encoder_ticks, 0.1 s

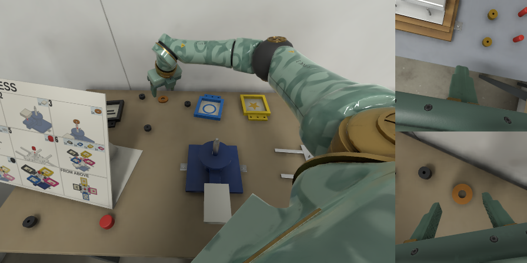R joints 88 45 -86 72 -133 74 17, 672 -353 63, 42 -6 -91, -12 -99 1, 68. L joints -28 68 54 131 107 -126 -73, 358 518 171, 30 30 -90, 71 -71 0, 0. Torso joints 280. Base. Head -43 49. Camera 147 -53 492, 48 -45 -76, -68 -73 0
3048,2565,1068,2867,538,2889,2244,68,1733,2825,2663,3539,3263,609,1222,0,280,0,0,2048,1560,2607

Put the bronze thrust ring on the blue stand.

3042,2558,1070,2853,540,2881,2241,68,1733,2826,2662,3539,3262,609,1222,0,280,0,0,2048,1561,2607
